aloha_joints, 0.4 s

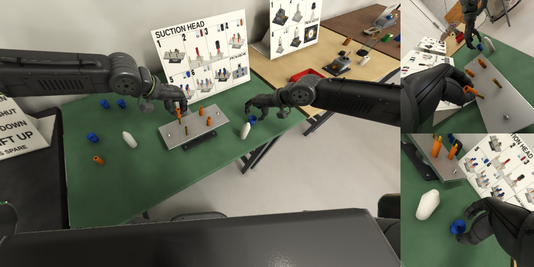R joints 98 69 -116 111 86 -35 0, 495 -245 50, 0 0 -100, 73 68 0, 41, tips 13 12 104, 20 66 106, 5 67 105, -8 34 55, -18 33 50. L joints 109 43 -114 118 88 -36 16, 462 48 131, 0 -4 -100, -49 87 -4, 9, tips 13 -29 104, 20 -49 105, 6 -51 105, -8 -35 50, -18 -34 45. Torso joints 703. Base. Camera 124 -5 510, 54 -4 -84, -7 -100 0
[1.904, 0.758, -1.993, 2.059, 1.538, -0.623, 0.278, 0.11, 0.013, -0.029, 0.104, 0.020, -0.049, 0.105, 0.006, -0.051, 0.105, -0.008, -0.035, 0.050, -0.018, -0.034, 0.045, 1.713, 1.196, -2.020, 1.945, 1.495, -0.608, 0.006, 0.51, 0.013, 0.012, 0.104, 0.020, 0.066, 0.106, 0.005, 0.067, 0.105, -0.008, 0.034, 0.055, -0.018, 0.033, 0.050, 0.703, 0.000, 0.000, 0.000]

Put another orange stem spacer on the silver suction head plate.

[1.853, 0.751, -2.016, 2.052, 1.458, -0.587, 0.309, 0.00, 0.013, -0.034, 0.102, 0.020, -0.047, 0.105, 0.005, -0.048, 0.104, -0.008, -0.035, 0.050, -0.018, -0.034, 0.046, 1.713, 1.196, -2.020, 1.944, 1.495, -0.608, 0.006, 0.51, 0.013, 0.012, 0.104, 0.020, 0.066, 0.106, 0.005, 0.067, 0.105, -0.009, 0.033, 0.056, -0.018, 0.033, 0.049, 0.703, 0.000, 0.000, 0.000]
